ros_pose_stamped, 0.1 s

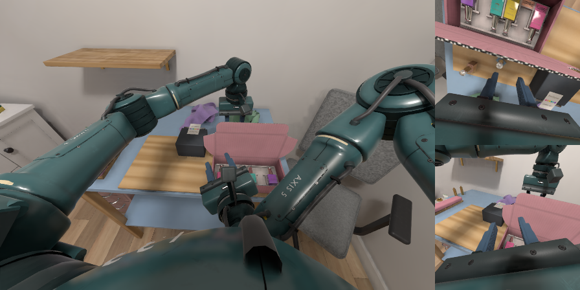R 357 66 197, 89 41 -22, 46 -82 34, 46. L 569 48 153, 1 -2 -100, -20 98 -3, 40. Base. Camera 109 16 512, 70 15 -70, 20 -98 0
right_pose: {position: {x: 0.3571, y: 0.0656, z: 0.1972}, orientation: {x: -0.719, y: -0.300, z: -0.626, w: 0.025}}
right_gripper: {position: 0.0458}
left_pose: {position: {x: 0.5686, y: 0.0476, z: 0.1533}, orientation: {x: -0.101, y: 0.995, z: -0.013, w: 0.006}}
left_gripper: {position: 0.0396}
base: {forward: 0.0000, left: 0.0000, turn_left: 0.000}

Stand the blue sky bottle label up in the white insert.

right_pose: {position: {x: 0.3483, y: 0.0736, z: 0.2054}, orientation: {x: -0.688, y: -0.314, z: -0.653, w: 0.023}}
left_pose: {position: {x: 0.5709, y: 0.0222, z: 0.1453}, orientation: {x: -0.092, y: 0.996, z: 0.000, w: 0.005}}
